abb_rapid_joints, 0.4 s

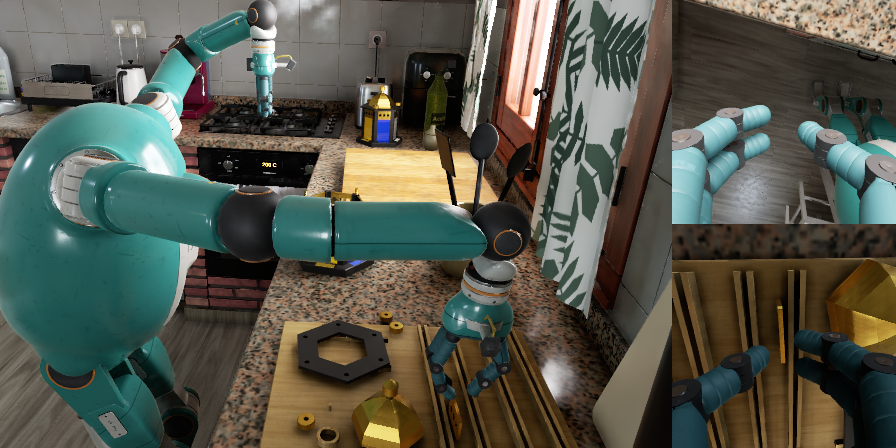R joints 92 67 -76 41 -82 96 0, 562 -504 82, -8 1 -100, -99 11 8, 18, tips 0 -19 144, 12 16 146, -12 16 146. L joints 117 108 -68 119 -57 110 -47, 302 366 279, 1 0 -100, -1 -100 0, 20, tips 0 19 145, 12 -18 146, -12 -18 146. Torso joints 465. Base. Camera 303 -1084 580, 12 91 -40, 99 -12 3
T_ROB_R: MoveAbsJ [92.4,66.7,-76.1,40.7,-82.0,95.7,0.4], vmax, fine, tool0;
T_ROB_R: g_MoveTo 17.7;
T_ROB_R: Set_thumb [0.0,-19.2,144.4];
T_ROB_R: Set_index [11.5,15.6,145.8];
T_ROB_R: Set_middle [-11.5,15.7,146.0];
T_ROB_L: MoveAbsJ [117.0,107.7,-68.4,118.8,-56.8,110.4,-46.7], vmax, fine, tool0;
T_ROB_L: g_MoveTo 19.7;
T_ROB_L: Set_thumb [0.0,18.9,144.8];
T_ROB_L: Set_index [11.5,-17.9,146.3];
T_ROB_L: Set_middle [-11.5,-17.9,146.3];
Set_torso [465.2];
Set_base [0.0,0.0,0.0];

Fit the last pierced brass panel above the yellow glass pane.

T_ROB_R: MoveAbsJ [92.4,66.8,-76.1,40.8,-82.0,95.7,0.5], vmax, fine, tool0;
T_ROB_R: g_MoveTo 20.8;
T_ROB_R: Set_thumb [0.0,-19.8,145.1];
T_ROB_R: Set_index [11.5,18.8,146.2];
T_ROB_R: Set_middle [-11.5,18.1,146.2];
T_ROB_L: MoveAbsJ [117.0,108.4,-68.2,118.4,-56.7,111.2,-47.1], vmax, fine, tool0;
T_ROB_L: g_MoveTo 19.9;
T_ROB_L: Set_thumb [0.0,18.3,144.8];
T_ROB_L: Set_index [11.5,-18.0,146.2];
T_ROB_L: Set_middle [-11.5,-18.0,146.2];
Set_base [0.1,-0.1,0.0];
